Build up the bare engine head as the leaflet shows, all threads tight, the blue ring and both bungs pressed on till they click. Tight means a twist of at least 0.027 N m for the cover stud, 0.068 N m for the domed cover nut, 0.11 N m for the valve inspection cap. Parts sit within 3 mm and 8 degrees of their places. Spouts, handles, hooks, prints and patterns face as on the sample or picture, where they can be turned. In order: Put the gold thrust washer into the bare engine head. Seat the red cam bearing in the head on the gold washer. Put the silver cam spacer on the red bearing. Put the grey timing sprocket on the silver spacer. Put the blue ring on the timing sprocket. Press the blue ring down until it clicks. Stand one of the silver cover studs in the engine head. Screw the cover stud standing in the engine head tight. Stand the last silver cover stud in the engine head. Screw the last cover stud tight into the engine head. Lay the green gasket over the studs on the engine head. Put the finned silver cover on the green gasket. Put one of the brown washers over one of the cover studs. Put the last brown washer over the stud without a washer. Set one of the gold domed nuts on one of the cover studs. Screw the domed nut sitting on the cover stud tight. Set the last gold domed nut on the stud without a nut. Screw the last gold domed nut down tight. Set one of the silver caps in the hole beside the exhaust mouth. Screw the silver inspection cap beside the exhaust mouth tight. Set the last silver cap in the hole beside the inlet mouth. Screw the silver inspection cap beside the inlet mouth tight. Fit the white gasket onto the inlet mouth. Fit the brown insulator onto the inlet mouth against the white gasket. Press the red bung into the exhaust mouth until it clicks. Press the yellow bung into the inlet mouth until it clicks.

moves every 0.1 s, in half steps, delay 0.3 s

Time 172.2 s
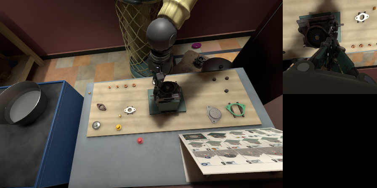C561 R508623336499600500408499539004e572502418

R499498502500500500507
hold
hold
hold
R498500501502484501500
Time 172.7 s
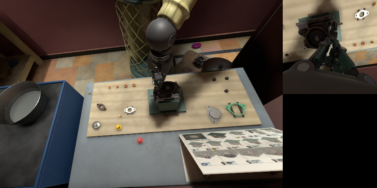C561 R508623336499600500410500543013e572502417

R496500501502460501500e490490493
R493500502500434500500
R491498502500412500500e476470489
R492498500501398498500e469466485
R490500499500396500500e465464483
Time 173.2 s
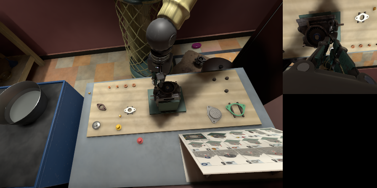C561 R508623336499600500404499529013e571501417

R491498495500396500500e461462482
R491498495500392500500e458460481
R494498492500390500500e452458479
R495498490500392500500e450458479
R497498491500392500500e446458478
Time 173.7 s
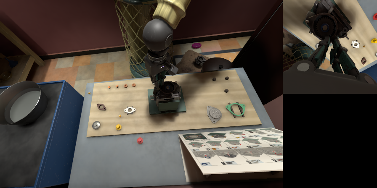C561 R505623336499600500418499442013e563492413

R499500489500390500500e442458478
R501500490500390500500e438460477
R503498490500392500500e437460479
R507498492500392500500e435462481
R508498494500390500500
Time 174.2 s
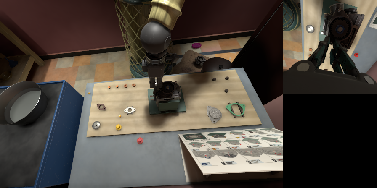C561 R504623333499600500508500400013e549480407

R510498495500390500500
R509498497500392500500
R511498499500392500500
R512498502500392500500e436478485
R511498503500392500500
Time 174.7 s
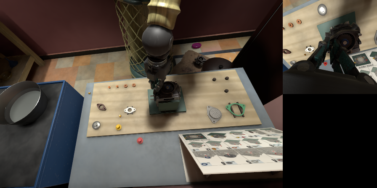C561 R506623331499600500590500456013e530470402

R511500505500390500500
R508500507500390500500
R506500508500392500500
R507498511500392500500
R505498512500392500500e437494487
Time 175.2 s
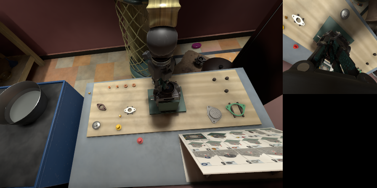C561 R509623331500600500584501554013e511464397

R502498513500392500500
R500498513500392500500
R497500511500392500500
R495500511500392500500
R493500508500404500500
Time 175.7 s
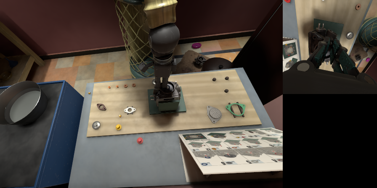C561 R510623333500600500497500600013e493462393

R494498507500426500500
R496498505500454500500
R501498502500480500500
hold
hold
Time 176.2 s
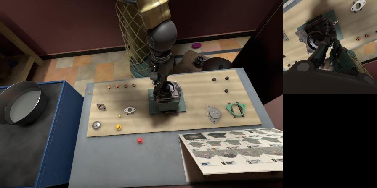C561 R509623336500600500419500559013e473463390

hold
R499500502500500500487
hold
R500498500
hold
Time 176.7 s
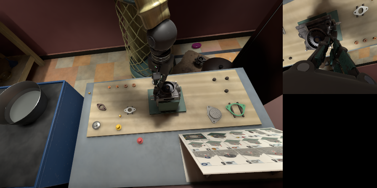C561 R509623336500600500414500551013e471464390

R500498500500512500500
R502498499500534500500
R505498497499562502500
R506498493499590502500e579488515
R504498493499604502500e587490517
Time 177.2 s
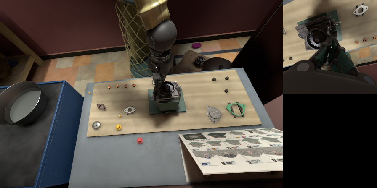C561 R509623336500600500416500554004e472464390

R503496490499608502500
R500494492499610502500
R498492491498612501500
R496492493499612504500
R494492492499610504500
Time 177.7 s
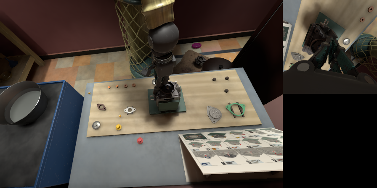C561 R510623334500600501480499598004e488462392

R493492494499610502500e584506521
R491492495499610502500
R490492497499610502500
R490492499499608502500
R489492501499608502500
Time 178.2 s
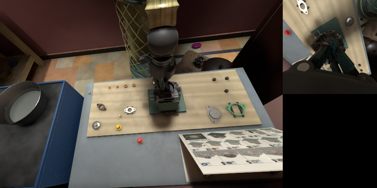C561 R509623331500600500574500567004e507463396

R489494503499608502500e581526522
R490494505500610500500e583532523
R489494507500608500500
R491494510501608502500
R493496510501608502500
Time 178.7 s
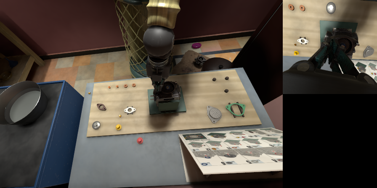C561 R506622330500600500596500472004e527468401

R495496511499608502500e572542524
R496496513500608500500e570544525
R500496513500608500500
R502498513502608501500
R505498512502608501500e556544523
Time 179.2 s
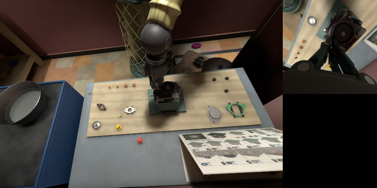C561 R504622332500600500525500403004e546478406

R505498512500610500500e554546522
R507498511499608502500e548544523
R508498507500606500500e540540518
R509498505500604500500e537540517
R510498503500604500500e531536515
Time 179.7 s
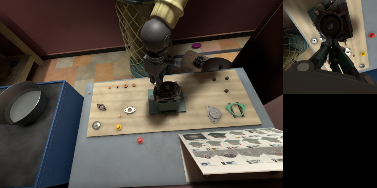C561 R505622335500600500430500428004e562490412

R510500503500596500500e527532514
R508500500500576500500e521526508
R504500499500552500500e515518506
R502500501500526500500
hold
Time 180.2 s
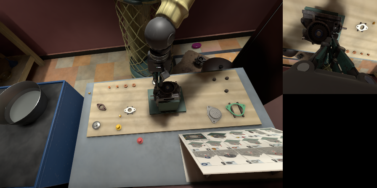C561 R508622336499600500401499516004e571500417

hold
R499500502500500500511
hold
hold
R500498500
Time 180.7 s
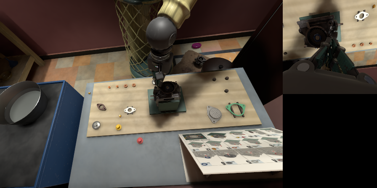C561 R508622336499600500408499539004e573503418

hold
R500490500
R500482500
R499484502
hold
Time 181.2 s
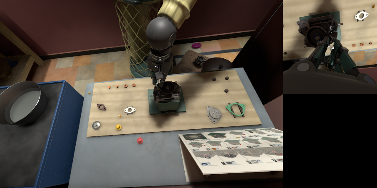C561 R508622336499600500408499539017e573503418

hold
hold
R498496501500474500500
R495494503500444500500e487480496
R493492502500422500500
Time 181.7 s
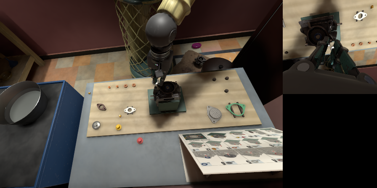C561 R508619336499600500408499539017e573501419

R492494500500406500500e474464490
R494494498500396500500e470462489
R499498498500392500500
R501498496500390500500
R506498493500388500500e460458486
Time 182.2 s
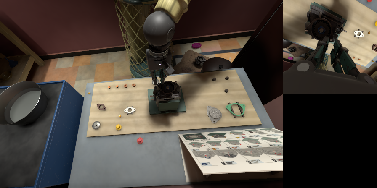C561 R506618336499600500403499475017e568495417

R511498491500386500500e464462489
R517498491500386500500
R522498490500386500500
R524498490500386500500
R528500492500386500500e453464488
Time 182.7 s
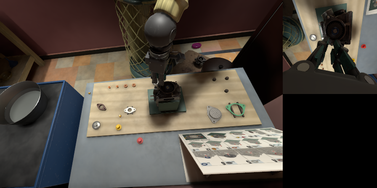C561 R508618334500600500473500404017e558484414

R531500493500386500500
R535498494500388500500
R535498496500388500500
R532498497500386500500e444472483
R534498500500386500500e444474483
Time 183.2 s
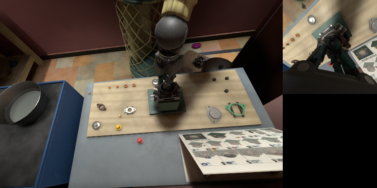C561 R516618332499600500572501431017e544473410

R533498501500388500500e441476482
R530500505500388500500e437480479
R525498507501386498500e435482479
R520498510501386498500e435484479
R516498511500388500500e432486478
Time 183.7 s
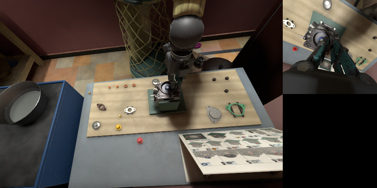C561 R525618331499600500595501530017e529465405

R509500511500388500500e428490476
R505500510500402500500e435494479
R502500509500424500500e449498483
R500500506500454500500e470500489
R501506504500482500500
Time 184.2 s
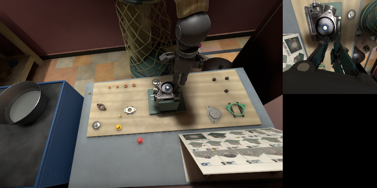C561 R529618333500600500520500598017e511461400

R501512502
R500518500
R500516500
R500512500
hold
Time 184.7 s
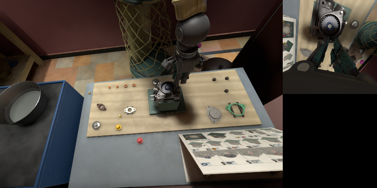C561 R529620334499600500491500600017e504461397

hold
hold
hold
R500500500500500500483
hold
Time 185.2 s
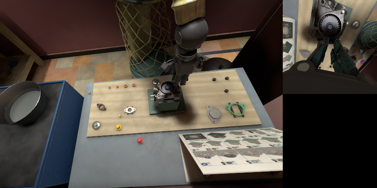C561 R529622334500600500491500600017e505463395

hold
hold
R502498501500506500500
R501498498500526500500
R501500496500550500500
R500500494500576500500
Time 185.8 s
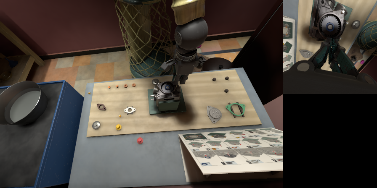C561 R529622334500600500491500600004e505463395

R498498493500594500500
R496496493499602502500
R493496494499602502500e573510528
R491494495498602501500e573512528
R491492495498604501500e571516527
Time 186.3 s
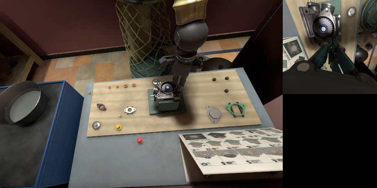C561 R529622333500600500545500590004e513464398

R490492497500602500500e569518527
R490492499500602500500e569522529
R489494501499602502500
R488494505499602502500
R489494507499602502500
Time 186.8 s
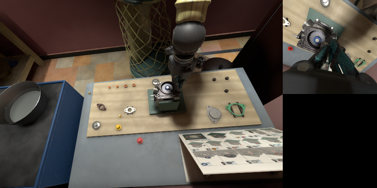C561 R527622331500600500599500513004e531468404

R491494508500602500500
R493494510500602500500e567538528
R495496511502602501500e568542531
R497496511501602502500e560542528
R498496512499596502500e551538526
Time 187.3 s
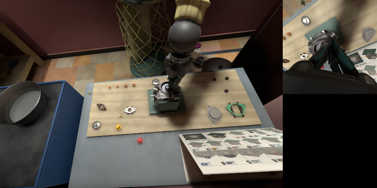C561 R524622332500600499567500426004e548475411

R499496510500576500500e540530520
R500496506500554500500
R499496504500528500500
hold
hold
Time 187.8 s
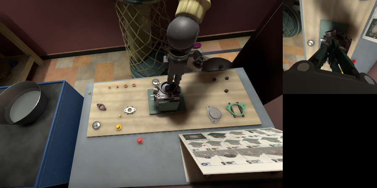C561 R523622335499600500486500401004e563485418

R499496502500500500511
hold
hold
hold
R500498500
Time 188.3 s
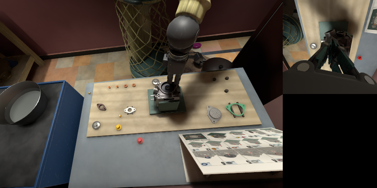C561 R523621335499600500474500404007e564487419

R500490500
R499484502
hold
hold
hold
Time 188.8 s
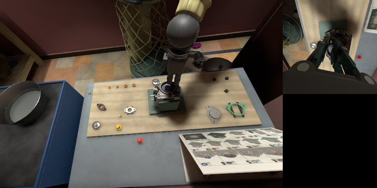C561 R523620335499600500474500404017e564486419

hold
R509496498501490498497
R518490497499478496500
R531486495498464493500
R543486494499450489500e474470496
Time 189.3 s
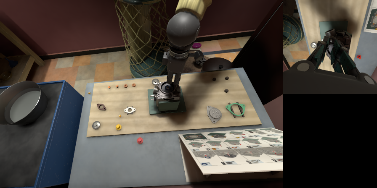C561 R523619335499600500474500403017e564485420

R552488493498442487500
R555492491495438488500
R555494489493438488500
R555498489494438486500e458476479
R557500490492438485500
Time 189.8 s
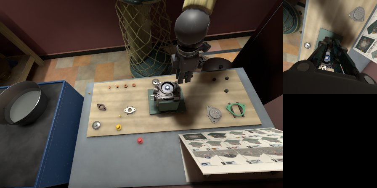C561 R534616333508600500517499401014e558479418

R557506490489438486500
R555508489488440486500
R553512491488440486500
R553514489485440487500
R553516489483440487500e456504460
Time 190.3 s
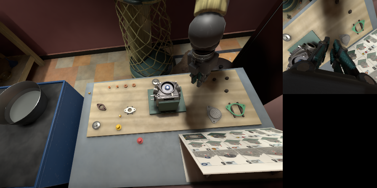C561 R549617330520598500568487428014e547472413

R551518490483440487500e452508457
R549522490481440486500e448512451
R549524490479442485500e445518448
R549526490477442485500e445522448
R548528491477442485500
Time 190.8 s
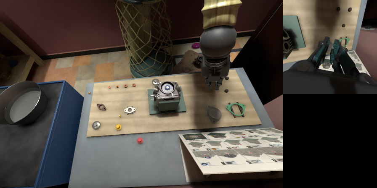C561 R564622327531595501593470479014e535472402

R547528491475444484500
R547530491473444486500
R544530492473444486500
R544532492471444485500
R544532492469446485500
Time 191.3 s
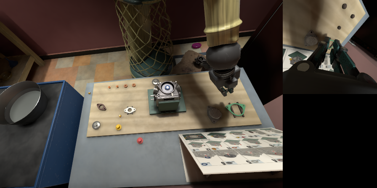C561 R577629324543590501584460537014e520479388

R543534494469446485500
R543534496467448484500e457564456
R543536496465448485500e458568458
R542538498465450485500e456574460
R540538499467452486500e457578462
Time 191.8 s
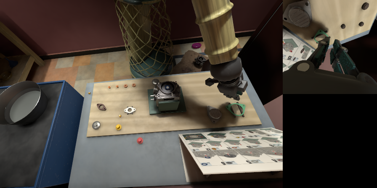C561 R589638321553585502547468583014e507493375

R536536498467456486500e464574468
R527526500474466488500e473558477
R518518503483478493500e482542484
R509508505
R503502503498498499500
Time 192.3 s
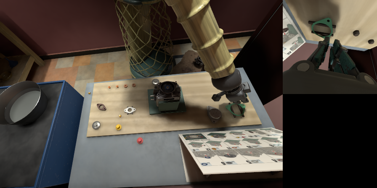C561 R600648320562578502503495600014e498512365

R501500502
hold
hold
hold
R501504502
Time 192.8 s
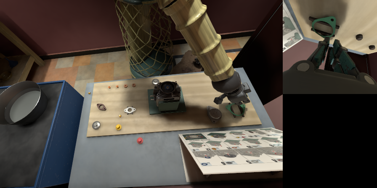C561 R602650320563577503496500600014e496518363

R501512502
R501520502
R500524500
R500522500
R501516502
hold
